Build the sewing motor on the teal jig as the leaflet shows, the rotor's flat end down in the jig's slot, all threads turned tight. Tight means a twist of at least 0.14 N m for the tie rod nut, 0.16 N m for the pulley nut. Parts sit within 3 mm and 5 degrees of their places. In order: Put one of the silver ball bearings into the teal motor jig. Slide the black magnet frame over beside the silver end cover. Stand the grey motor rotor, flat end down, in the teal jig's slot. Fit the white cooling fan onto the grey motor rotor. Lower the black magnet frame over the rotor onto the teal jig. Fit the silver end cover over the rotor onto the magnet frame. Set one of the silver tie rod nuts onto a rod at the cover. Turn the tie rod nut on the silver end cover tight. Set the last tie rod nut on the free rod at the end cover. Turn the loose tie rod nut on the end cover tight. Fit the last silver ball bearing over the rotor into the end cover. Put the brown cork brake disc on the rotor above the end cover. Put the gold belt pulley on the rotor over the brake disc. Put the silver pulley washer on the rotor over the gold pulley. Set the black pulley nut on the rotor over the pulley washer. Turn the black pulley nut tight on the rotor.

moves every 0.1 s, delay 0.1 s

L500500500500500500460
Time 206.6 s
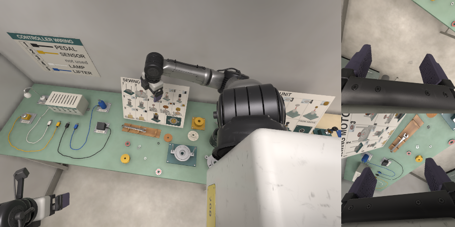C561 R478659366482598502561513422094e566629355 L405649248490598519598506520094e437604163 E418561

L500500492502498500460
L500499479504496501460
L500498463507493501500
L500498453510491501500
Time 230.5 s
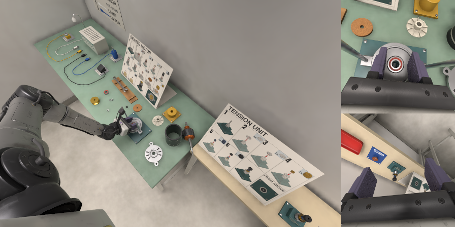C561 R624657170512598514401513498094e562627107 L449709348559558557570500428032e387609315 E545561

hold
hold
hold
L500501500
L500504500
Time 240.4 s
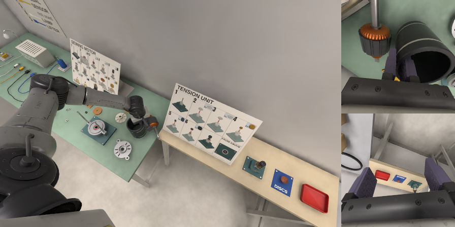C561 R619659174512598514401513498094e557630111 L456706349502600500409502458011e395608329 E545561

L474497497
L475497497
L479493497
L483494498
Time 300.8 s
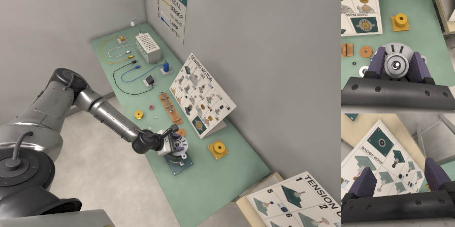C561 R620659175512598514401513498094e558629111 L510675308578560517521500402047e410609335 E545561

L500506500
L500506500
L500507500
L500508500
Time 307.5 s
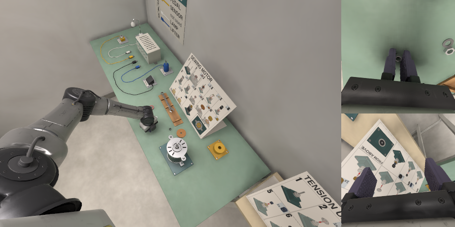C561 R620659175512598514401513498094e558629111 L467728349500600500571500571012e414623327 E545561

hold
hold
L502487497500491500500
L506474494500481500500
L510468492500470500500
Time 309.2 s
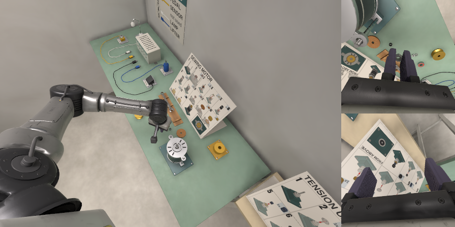C561 R620659175512598514401513498094e558629111 L488684330500600500403500522012e408619328 E545561

L515481485500454500500
L515488486500455500500
L516493487500455500500
L514498488500460500500e512516491
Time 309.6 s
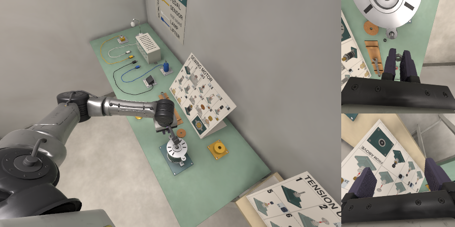C561 R620659175512598514401513498094e558629111 L495678324500600499410499456012e413626324 E545561

L511500490501467500500
L508502493501475500500
L506502494500483500500
L503501496500490500500
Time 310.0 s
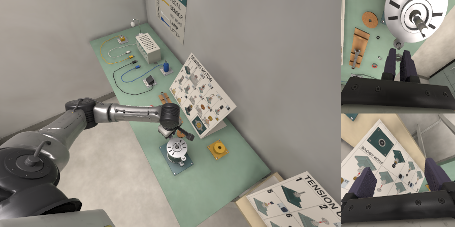C561 R620659175512598514401513498094e558629111 L499678321499600500434500425012e417632321 E545561

L501500499500495500500
L501500500500498499500
hold
L500500500500500500500
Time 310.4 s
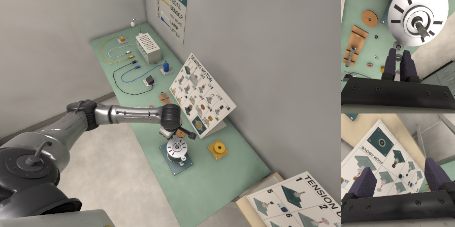C561 R620659175512598514401513498094e558629111 L499678320500600500438500422012e417632320 E545561

hold
L500501500
L499507500
L498512500
L499510500
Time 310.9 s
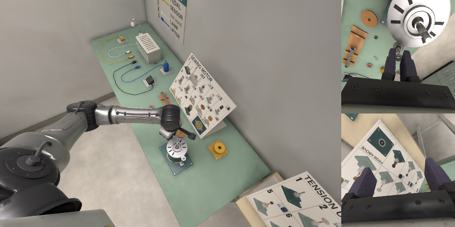C561 R620659175512598514401513498094e558629111 L499681320500600500438500422012e417633320 E545561

L500506500
L500505500
L500505500
L500506500
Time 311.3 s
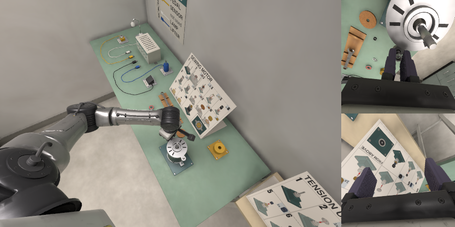C561 R620659175512598514401513498094e558629111 L499684320500600500437500422012e417634319 E545561

L500507500
hold
hold
L500501500500524501500
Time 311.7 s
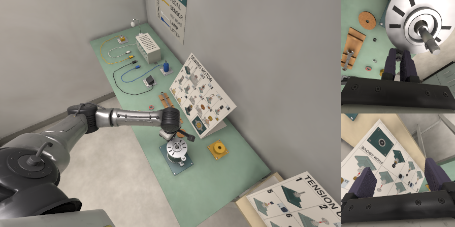C561 R620659175512598514401513498094e558629111 L499685320500600500437500422012e417634319 E545561

L500500500500548501500e502484516
L500500500500558500500
L500500500500559500500
L500500500500559500500
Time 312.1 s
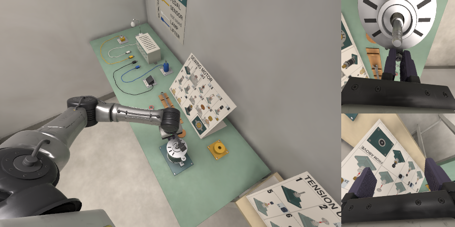C561 R620659175512598514401513498094e558629111 L499685321500600500401500489012e418628325 E545561

L500500500499559501500
L500500500499559501500
L500500500500559500500e504484512
L499500500500559500500
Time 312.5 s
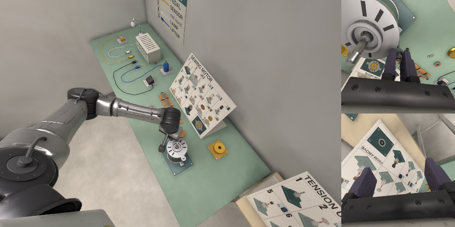C561 R620659175512598514401513498094e558629111 L499685321500600500428500569012e420621330 E545561

L499500500500559501500
L499500500500559501500
L499500500500559500500
L499500500500559500500
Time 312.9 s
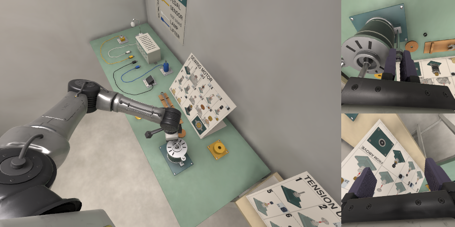C561 R620659175512598514401513498094e558629111 L499685320500600500508500600012e421616334 E545561

L499500500500559501500
L499500500500559501500e507487509
L499500500500559501500
L500500500500559501500
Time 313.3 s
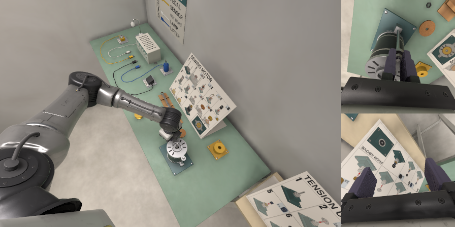C561 R620659175512598514401513498094e558629111 L499685320500600500582500558012e424611337 E545561

L500500500500558500500
L500500500499559500500
L500500500499559500500
L500500500500559500500e508487506
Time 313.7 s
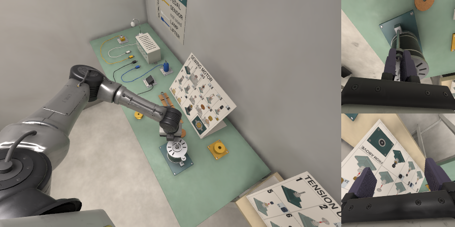C561 R620659175512598514401513498094e558629111 L499685320500600500597500474012e426607340 E545561

L500500500500559500500
L500500500500559500500
L500500500500555500500
L500500500500534500500
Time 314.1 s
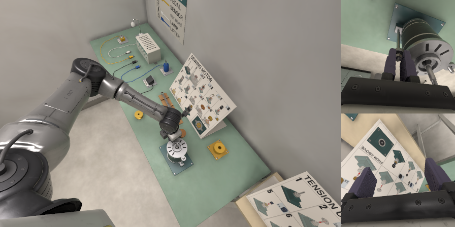C561 R620659175512598514401513498094e558629111 L499685320500600500544500410012e429602342 E545561

L500500500500512500500
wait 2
L500500500500500500510
L500500500500500500508
hold
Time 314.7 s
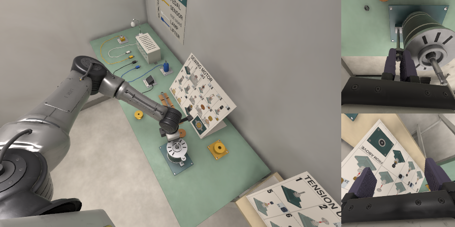C561 R620659175512598514401513498094e558629111 L499685320500600500534500406012e429601342 E545561

hold
L500500500500496500500
L500500500500476500500
L500501500500454500500
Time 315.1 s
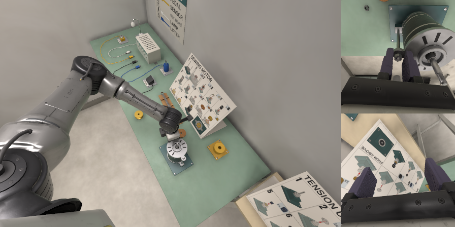C561 R620659175512598514401513498094e558629111 L499685320500600500540500408020e429602342 E545561

L500501500500444500500
L500501500500442500500
L500500500501442500500e495509496
L500500500501441500500
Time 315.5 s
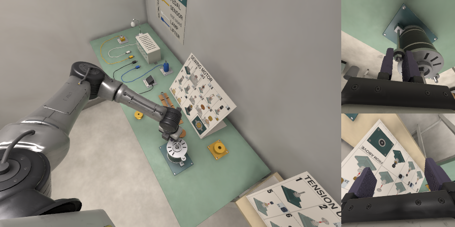C561 R620659175512598514401513498094e558629111 L499686320500600500594500467020e426607339 E545561

L500500500500441500500
L500500500500441500500
L500500500500442500500
L500500500501442500500
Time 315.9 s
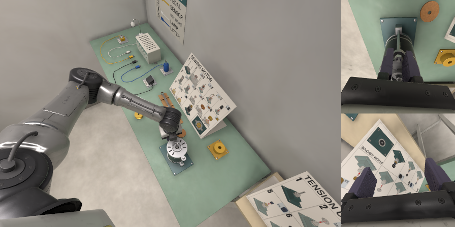C561 R620659175512598514401513498094e558629111 L499685321500600500586501551020e423612337 E545561

L500500500501442500500e496509494
L500500500500441500500
L500500500500441499500
L500501500500442500500
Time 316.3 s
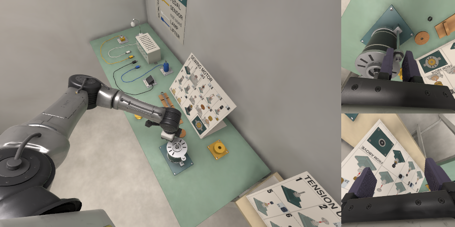C561 R620659175512598514401513498094e558629111 L499686321500600500516500599020e421616334 E545561

L500501500500442500500
L500500500501442500500
L500500499501441500500e496511492
L500500500500441500500
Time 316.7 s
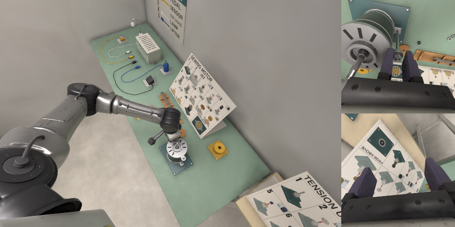C561 R620659175512598514401513498094e558629111 L499686320499600500435500576020e419622330 E545561

L500500501500442500500
L500500500501442500500
L500500499501441500500
L500500499500441500500e497514488
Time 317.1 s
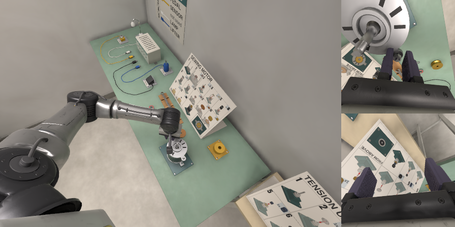C561 R620659175512598514401513498094e558629111 L499686320499600500400499499020e418628324 E545561

L500500500500441500500
L500500501501446500480
L500501500501466500500
L500501500500488500500
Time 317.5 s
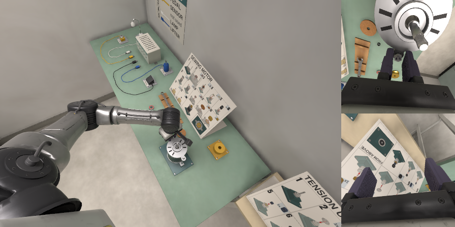C561 R620659175512598514401513498094e558629111 L499685320499600500432499427020e417634319 E545561

hold
L500499500
hold
L500499500500504500500
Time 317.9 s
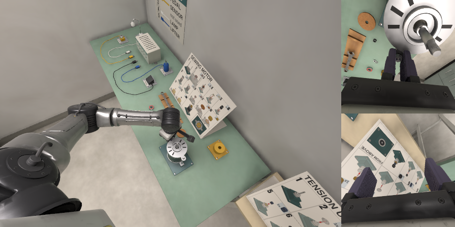C561 R620659175512598514401513498094e558629111 L499686321499600500435499424012e417634319 E545561

L500499500500524500500
L500499500500546500500e501484515
L500499500500557500500
L500499499499559500500
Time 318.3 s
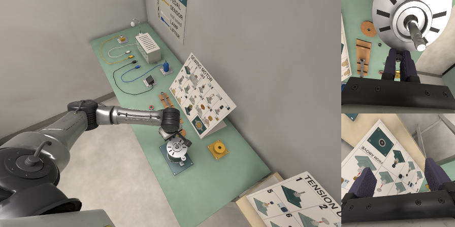C561 R620659175512598514401513498094e558629111 L499686321500600500408500461012e418629324 E545561

L500499499499559500500
L499499499500559500500
L499499499500559500500
L499499499499559501500e505484513
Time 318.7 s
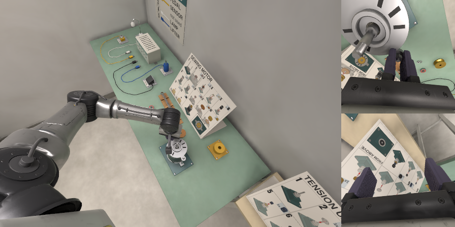C561 R620659175512598514401513498094e558629111 L499686321500600500411500546012e419623329 E545561

L499499499499559501500
L499499499500559501500
L499499500500559501500
L498499500500559501500
